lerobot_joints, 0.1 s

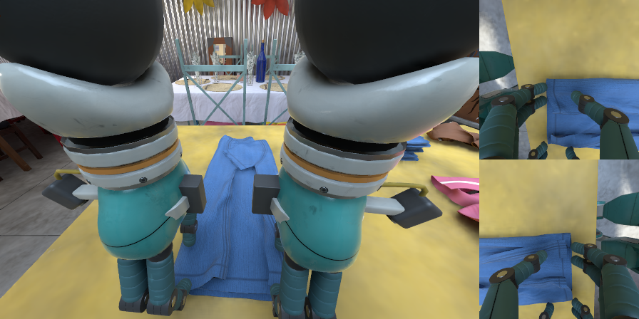R joints 93 40 -98 127 -105 67 112, 282 -55 845, 0 1 -100, -100 7 0, 36, tips 0 -27 145, 12 26 147, -12 26 146. L joints 84 43 -90 126 -106 76 99, 289 72 842, 0 0 -100, 100 -7 -1, 36, tips 0 27 145, 12 -26 147, -12 -26 146. Torso joints 484. Base. Head 0 35. Camera 196 0 1057, 82 0 -57, 0 -100 0
{"right_j1.pos": 93.2, "right_j2.pos": 40.1, "right_j3.pos": -98.3, "right_j4.pos": 126.6, "right_j5.pos": -104.6, "right_j6.pos": 67.3, "right_j7.pos": 111.9, "right_grip.pos": 28, "right_thumb_x.pos": 0.0, "right_thumb_y.pos": -27.0, "right_thumb_z.pos": 145.4, "right_index_x.pos": 11.5, "right_index_y.pos": 25.9, "right_index_z.pos": 146.5, "right_middle_x.pos": -11.5, "right_middle_y.pos": 25.8, "right_middle_z.pos": 146.4, "left_j1.pos": 84.1, "left_j2.pos": 43.3, "left_j3.pos": -89.9, "left_j4.pos": 126.5, "left_j5.pos": -106.3, "left_j6.pos": 75.9, "left_j7.pos": 98.7, "left_grip.pos": 28, "left_thumb_x.pos": 0.0, "left_thumb_y.pos": 26.9, "left_thumb_z.pos": 145.3, "left_index_x.pos": 11.5, "left_index_y.pos": -26.0, "left_index_z.pos": 146.6, "left_middle_x.pos": -11.5, "left_middle_y.pos": -26.1, "left_middle_z.pos": 146.4, "t1.pos": 484.1, "forward.pos": 0.0, "left.pos": 0.0, "turn_left.pos": 0.0, "pan.pos": 0.0, "tilt.pos": 34.9}

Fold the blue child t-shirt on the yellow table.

{"right_j1.pos": 92.4, "right_j2.pos": 40.0, "right_j3.pos": -98.8, "right_j4.pos": 126.0, "right_j5.pos": -105.5, "right_j6.pos": 67.0, "right_j7.pos": 111.7, "right_grip.pos": 28, "right_thumb_x.pos": 0.0, "right_thumb_y.pos": -27.6, "right_thumb_z.pos": 145.3, "right_index_x.pos": 11.5, "right_index_y.pos": 26.0, "right_index_z.pos": 146.5, "right_middle_x.pos": -11.5, "right_middle_y.pos": 25.9, "right_middle_z.pos": 146.4, "left_j1.pos": 83.5, "left_j2.pos": 42.8, "left_j3.pos": -90.4, "left_j4.pos": 125.9, "left_j5.pos": -107.3, "left_j6.pos": 75.6, "left_j7.pos": 98.6, "left_grip.pos": 28, "left_thumb_x.pos": 0.0, "left_thumb_y.pos": 26.2, "left_thumb_z.pos": 145.3, "left_index_x.pos": 11.5, "left_index_y.pos": -25.5, "left_index_z.pos": 146.6, "left_middle_x.pos": -11.5, "left_middle_y.pos": -26.2, "left_middle_z.pos": 146.3, "t1.pos": 484.0, "forward.pos": -0.2, "left.pos": -0.1, "turn_left.pos": 0.0, "pan.pos": 0.0, "tilt.pos": 34.9}
